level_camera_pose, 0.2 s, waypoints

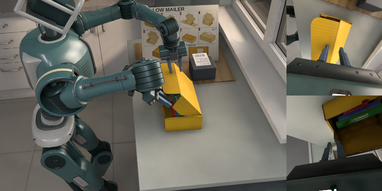R 60 889 1010, 71 70 0, 6 -7 100, 16. L 102 838 1168, 14 99 0, 99 -14 5, 32. Base. Camera 1056, -3 64 77, 100 5 0
R515722503571570500506493600016 L525709542514599500599486505032 B500500500

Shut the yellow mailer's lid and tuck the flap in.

R514719496561579499507495600016 L523712542514599501599486505032
